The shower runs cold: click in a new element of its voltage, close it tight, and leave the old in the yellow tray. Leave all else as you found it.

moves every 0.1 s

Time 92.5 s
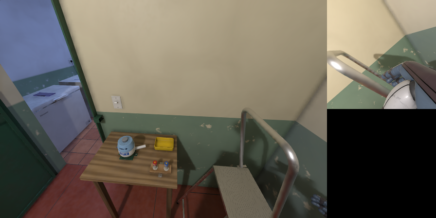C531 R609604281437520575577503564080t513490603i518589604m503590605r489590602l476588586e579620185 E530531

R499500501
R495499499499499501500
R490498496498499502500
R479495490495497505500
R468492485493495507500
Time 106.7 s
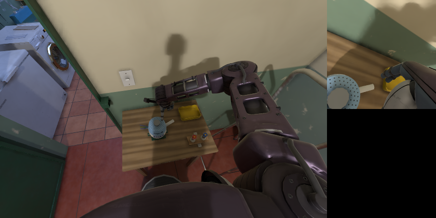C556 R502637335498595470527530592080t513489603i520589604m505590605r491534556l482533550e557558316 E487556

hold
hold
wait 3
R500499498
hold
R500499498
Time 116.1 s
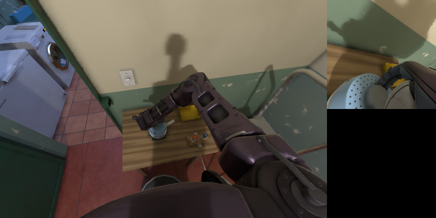C556 R490656330501600500554499584047t512509604i520569605m505569605r492533555l482533550e529569315 E487556

hold
R499499500
hold
Rt500505500i500495500m500495500
hold
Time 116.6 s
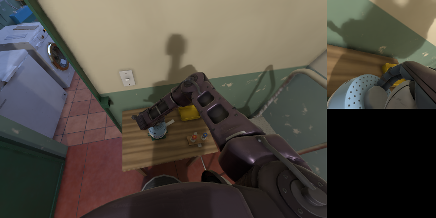C556 R490656331500600500554500584043t512511604i520567605m505567605r492533555l482533550e528569315 E487556

Rt500505500i500495500m500495500
Rt500504500i500495500m500495500
Rt500504500i500495500m500495500
Rt500499500i500495500m500495500
Rt500503500i500499500m500498499
Rt501513498i500495499m500494498r500501498l500500499
Rt502523495i499491498m500491496r500500497l500500498
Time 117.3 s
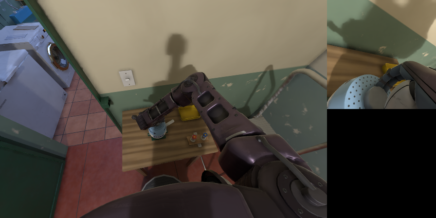C556 R490656331500600500554500584033t513515604i520561605m505561605r492534554l482533549e528568315 E487556

Rt502524493i499489497m500489496
R499500499500496500500t502524493i499488497m500487496r500500498l501500498
R500500499500477500500r500500498l501500498
R500499499500455500500t501523494r500500498e526491505
R500499499500442500500r500500498l500500498e542493504
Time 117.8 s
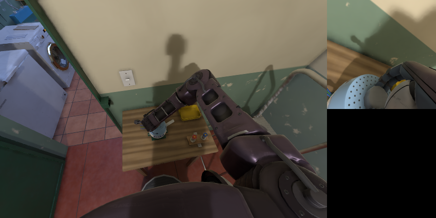C556 R490656331500600500519500598032t513516604i520561605m505561605r492534551l483533546e533567316 E487556

R500499499500438500500t501520495i498490498m500489497r500500498l500500498e555501499
R500499498500437500500t501523494i498489497m500488496r500500498e562507493
R500499498500437500500t501524493i498488497r500501498l500500498e558506490
R499499499500438501500m500487496l500501499
R499499499500437501500l500501499
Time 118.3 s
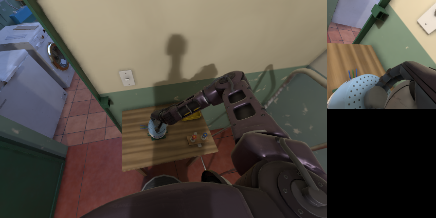C556 R489655330500600500425500566032t513516604i520561605m505561605r492534548l482534544e556566314 E487556

R499498499500437501500
R499498500500437500500r499501499l500501499
R499498500500438500500e469487508
R498498500500438500500e472503503
R498498499500437500500e478519498
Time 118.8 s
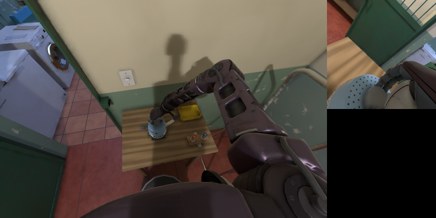C556 R489655330499600500405499468032t514516604i520561605m505560605r491535547l482535543e547559317 E487556

R499498499500438500500e476529495
R499498500500439499500e467533493
R499498500500442499500
R499498500500461499500
Rt499524493r500501499
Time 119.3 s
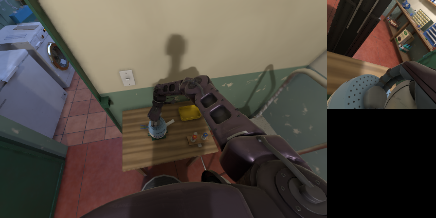C556 R490655330500600499462499408032t514516604i520561605m506561606r491535547l482535543e532571315 E487556

hold
hold
hold
R500500499500500500500
hold
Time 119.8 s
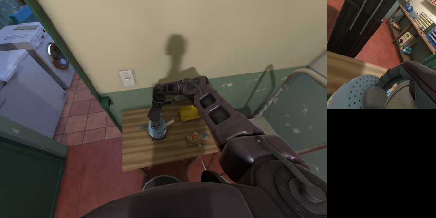C556 R490655330500600499463499407032t512517604i520561605m505561606r491536547l482535543e531572314 E487556

hold
R499499499
R500499499500500500500
hold
hold
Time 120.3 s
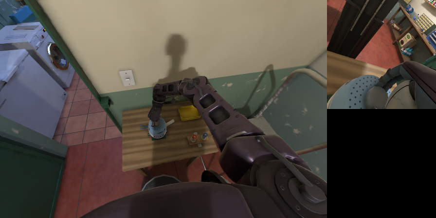C556 R491655330500600499464499407032t511517604i520561605m505562606r491536547l482535543e531572314 E487556

Rt503523494m499486495
Rt502517497i499492499m500490497
Rt501505499i500498499m500497499
Rt500499500i500501500m501501500
Rt500497500i500503500m500503500
Rt500495500i500505500m500505500
Rt501493500i500508500m500507499r500500501l500498502
Rt501495500i500505500r500498505l500498505
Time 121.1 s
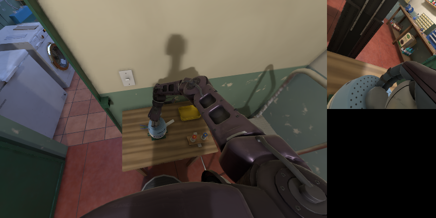C556 R491655330500600499464499407043t511511604i520567605m505568606r492536547l482534543e530572314 E487556

Rm500502499r500499504l500499503
R498500498500506500500t501500500r500499506l500500502
R498500499501527500500m500499500l501500501
R498499499501548500500r500499504
R499498500501561500500r500500502l500500501
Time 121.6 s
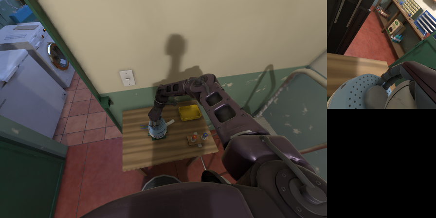C556 R490655330500600500438500422047t512509604i520569605m505570605r492534554l482533547e539569315 E487556

R500498499500563501500r500500501l500500501
R499498499500563501500l500500501
R498499498500564501500l500500501
R497499498500563501500l500500501
R498499499500563501500l500500501e488482505
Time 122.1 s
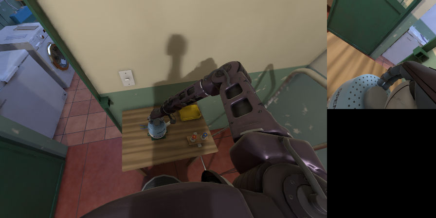C556 R489655330499600500401499514047t512509604i520569605m505569605r492534555l482533548e551559317 E487556

R499499501500563501500l500500501e494500501
R501500500500562499500e508522495
R502501499500562499500l501500501e514544488
R503501498500563498500e506552485
R502501499500563499500e486542489
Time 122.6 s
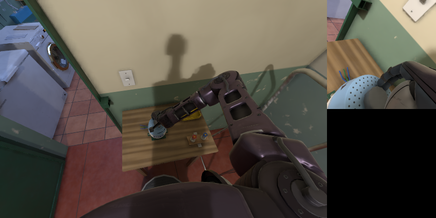C556 R490655330499600500462500592047t512509604i520569605m505569605r492534555l482533550e552569314 E487556

R499501499500563499500e464523497
R497501499500562499500e439492507
R497499500501558499500e430474509
R498497502502538499500e449477505
hold
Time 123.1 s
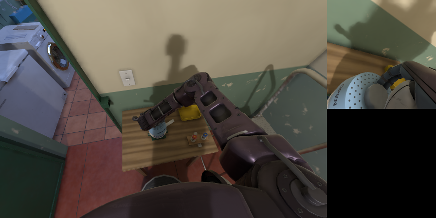C556 R490655330500600500551500586047t512509604i520569605m505569605r492534555l482533550e530568315 E487556

R500499501501503500500
hold
Rt500502500i500499500m500499500
Rt500505500i500495500m500495500
Rt500505500
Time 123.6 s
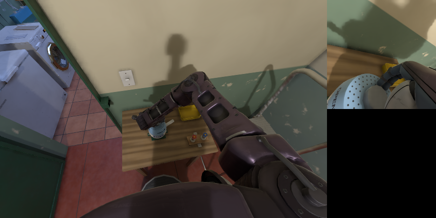C556 R490655330500600501553500585044t512511604i520568605m505568605r492534555l482533550e528568315 E487556

Rt500505500i500495500m500495500
Rt500504500i500495500m500495500
R500499499t500504500i500495500m500495500
Rt500499500i500498500m500495500
Rt500505499i500498499m500498499
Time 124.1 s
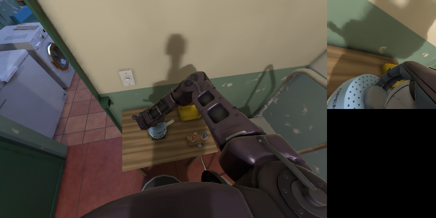C556 R490655330500600501553499585035t512514604i520562605m505561605r492534555l482533550e528568315 E487556

Rt501515497i499494499m500495498r500500498l500500498
Rt502524494i499490498m500491497
Rt502524494i499489498r500500497
R500499499500486500500t502524493i499487497m499489496l501500498
R500499500500464500500m499488496r500500498
R500499499500446500500r500500498l501500498e535491505
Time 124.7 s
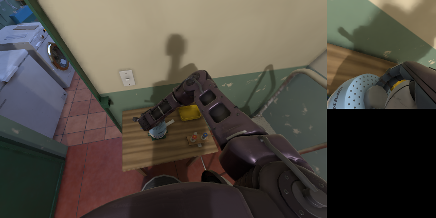C556 R490655330500600500536500593032t513517604i520561605m505561605r492534552l483533547e531566316 E487556

R500499499500439500500m500489497r500500498l500500498e551499501
R500499499500438500500e561506495
R500499499500437500500r500500498l500500498e560506491
R500499499500437500500e545497493
R499499499501437501500
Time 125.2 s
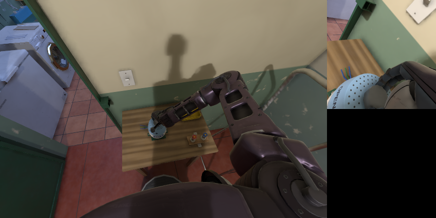C556 R490655330500600500440500580031t513517604i520562605m505561605r492534549l482533544e555566315 E487556

R499498499500436501500t501523494r500501498l500501499
R499498499500437501500
R499498499500438500500
R498498498500437500500e471496505
R498498498500437500500e474512501
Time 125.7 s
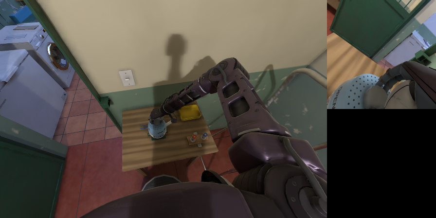C556 R490654330499600501401499487032t513516604i520561605m505560605r492535548l482534543e548558317 E487556

R499498498500438499500e477526497
R500498499500438499500e472533494
R500498499500438499500
R500498498499452499500
R499499498499475499500
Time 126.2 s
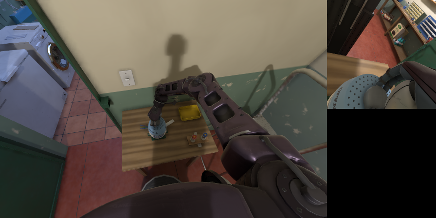C556 R490654330500600500456499410031t513517604i520561605m505561605r492535548l482534543e533570315 E487556

hold
hold
hold
R499495498
R498489499501501500500
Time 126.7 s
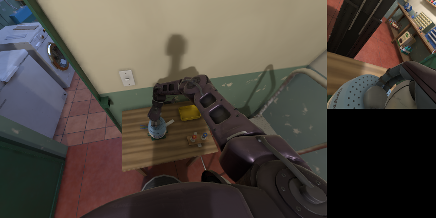C556 R490654330500600499462499407031t513516604i520561605m505561605r492535548l482534543e531570315 E487556

R498478499501504500500
R498468498500507500500
R496461493500509500500
R491463486500511500500
R481473474500512500500
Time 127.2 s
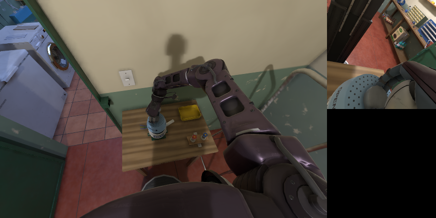C556 R488640328500600500452500412031t513517604i520561605m505561605r492535548l482534543e539557318 E487556

R472485462499512500500
R466494453499511500500
R465499450500511501500
R467507454500512501500
R472518460500512500500e481510499
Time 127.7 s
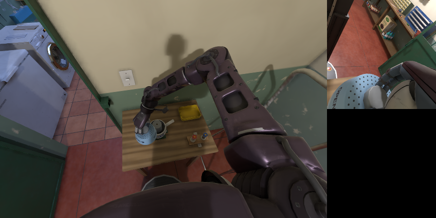C556 R474637308500600500436500423031t513517604i520561605m505561605r492535548l482534543e536550319 E487556

R479534470500512500500e485528497
R486547479500511500500e492543494
R490555486500511501500t501524493i498488497r499501499l500501500e498554489
R493556490500510501500e502560484
R495554493500507501500e503558480
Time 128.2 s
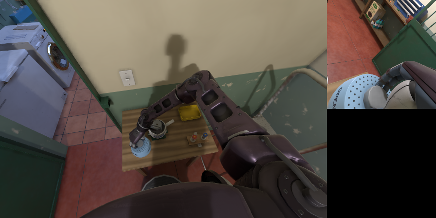C556 R467659298500600499423499436031t512517604i520561605m505561605r491535547l482535543e532570315 E487555

R498551495500504500500e500552478
R499541497e498539480
R500530498
R500518499501500500500
R500509500
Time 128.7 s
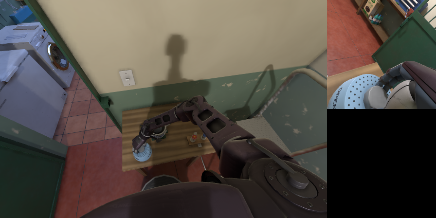C556 R467677297500600499421499439031t512517604i520561605m505561605r491536547l482535543e531588306 E487556

R499503500
hold
hold
hold
R500500500500501500500t501512498i499494499m500494498
Rt501500500i500499500m500499500
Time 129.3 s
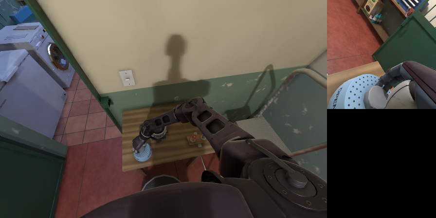C556 R467678297500600499420499440032t512516604i520561605m505561605r491536547l482535543e531589306 E487556

R500500499500502500500t500498500i500502500m500502500
R499500499500502500500t500496500i500504500m500504500
R499500499500502500500t500491500i500511500m500511500r500500501l500500501
R499499499t500480499i500520500m500520500r501497503l500499503
R500493499500501500500t500484500i500516500m500516500r500499505l500499502
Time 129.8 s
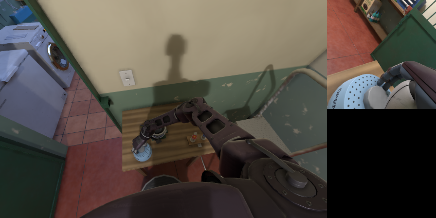C556 R467678297499600499419499442047t512509605i520569606m505569605r491535548l482535544e532589306 E487556

R500485500501501500500t500491500r500499503l501499504
R502473503503503500500r500500502l500500503e510475515
R505462507505505502500r500500502
R509455512508509503500
R513454515509511505500r500500502l500500501
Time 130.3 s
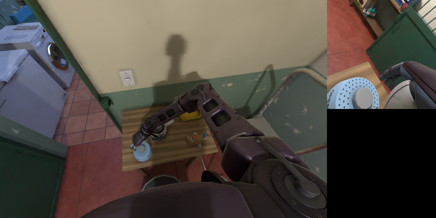C556 R468664300497600506415501448072t512497605i520582606m505582605r492534553l481534548e535574314 E487556

R514465517509511504500r500500502e483432516
R514479517507509503500e495461507
R514488518508509502500r500500502l501499501e509483503
R515489519508508502500e518490502
R520492524508510503500e527496501
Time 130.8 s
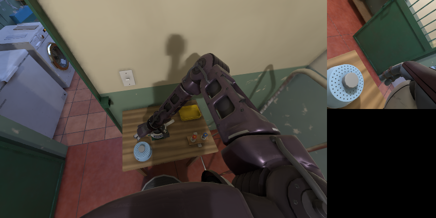C556 R476653310494598520408502462072t512497605i520582606m505582605r492534555l482533550e535554319 E487556

R526496533511512504500e535502499
R530501539512514504500e541508497
R530504539512513504500e544517493
R523511531510511504500e537524491
R515518520507507503500e525528490
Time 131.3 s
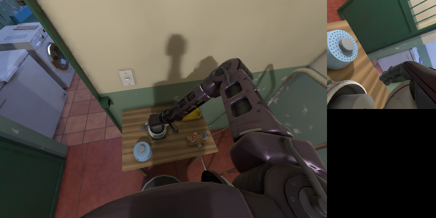C556 R488654327493592538402500481072t512497605i520582606m505582605r492534556l482533550e553559316 E487556

R507523509504504501500e512528491
R502524503e506528491
R499519500e503521493
R499513499e502514495
R500507499e500506498
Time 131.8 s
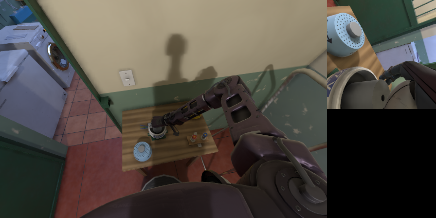C556 R490663330493591541401500485072t512497605i520582605m505582605r492534556l482533550e556571313 E487556

Re500503499
hold
hold
hold
hold
Rt501504500i500496500m500495500
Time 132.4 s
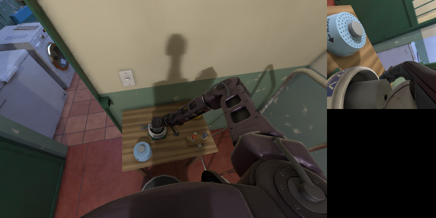C556 R490664330493591541401500484072t512497605i520582606m505582605r492534556l482533550e556571313 E487556

hold
Ri500496500m500495500
Rt500504500i500496500m500495500
Rt500504500i500496500m500495500
Rt500504500i500496500m500495500
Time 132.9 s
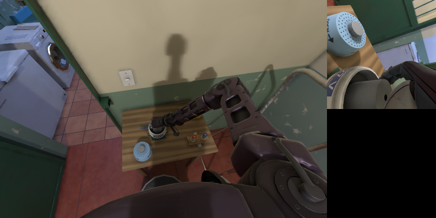C556 R490664330493591541401500484058t513503605i520575606m505574605r492534556l482533550e556571313 E487556

Rt500504500i500496500m500495500
Rt500504500i500496500m501500500
Rt500504500i500496500
Rt499500500i500501500m500501500
Rt500512500i499494500m500492499r500500499
Rt502530495i499484499m499483497r500500498l500500498
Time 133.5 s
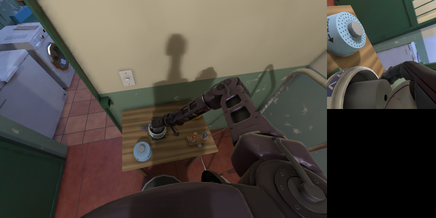C556 R490664330493591541401499485051t513508605i520572606m505572605r492534555l482533550e556571313 E487556

Rt504545485i498475496m499476493r500500497
Rt504545484m499476493l501500498
R499499499t504545483i498474495m500475492r500500498l501500498
R499498499r500500498
R499496499m500474492r500500498l500500498
R499493499r500500498l500500498
